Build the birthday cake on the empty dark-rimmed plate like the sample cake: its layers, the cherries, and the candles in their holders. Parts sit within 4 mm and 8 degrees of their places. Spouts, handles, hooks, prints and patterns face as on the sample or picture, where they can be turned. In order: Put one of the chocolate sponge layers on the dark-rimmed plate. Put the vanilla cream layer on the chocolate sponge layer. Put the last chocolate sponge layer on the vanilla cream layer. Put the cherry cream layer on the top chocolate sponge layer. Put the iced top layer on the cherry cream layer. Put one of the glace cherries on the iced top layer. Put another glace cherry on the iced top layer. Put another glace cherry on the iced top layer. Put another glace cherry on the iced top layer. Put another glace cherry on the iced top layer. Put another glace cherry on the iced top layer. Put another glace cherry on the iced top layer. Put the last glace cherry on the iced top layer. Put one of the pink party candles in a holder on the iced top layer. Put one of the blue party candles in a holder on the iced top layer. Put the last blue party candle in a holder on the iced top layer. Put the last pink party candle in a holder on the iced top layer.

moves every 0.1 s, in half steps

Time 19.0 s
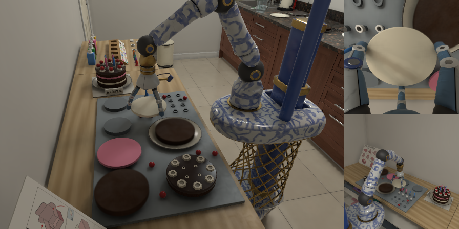C533 R483633477499600500469500405142t500416646i571541646m429541646e551533504

R583508435
R579514437
R576518440
R562520452t500507502i495495502m506495502
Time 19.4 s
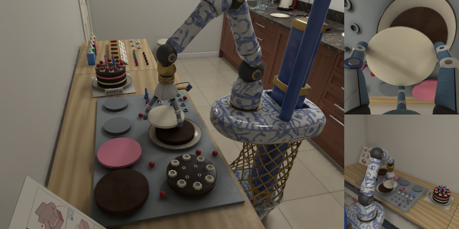C533 R501637463500600500469500405142t500416646i571541647m429541646e559529500

R546520463
R528518477
R515516490
R506510497
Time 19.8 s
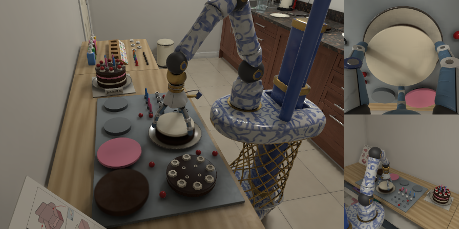C533 R508641457500600500469500405142t500416645i572540646m428541646e560529498

hold
hold
hold
hold
R500506500
